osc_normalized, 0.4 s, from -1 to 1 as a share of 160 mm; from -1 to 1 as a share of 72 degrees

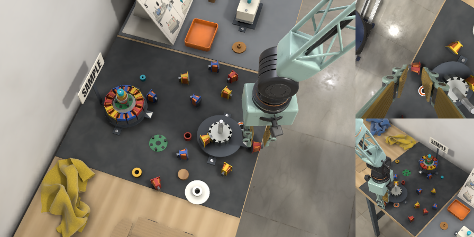R 721 145 60, 0 0 -100, 94 34 0, 37. Camera 731 649 1131, 19 -41 -89, -94 -33 -5

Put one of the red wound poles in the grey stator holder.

[0.001, -0.002, -0.042, 0.000, 0.000, 0.000, 0.58]
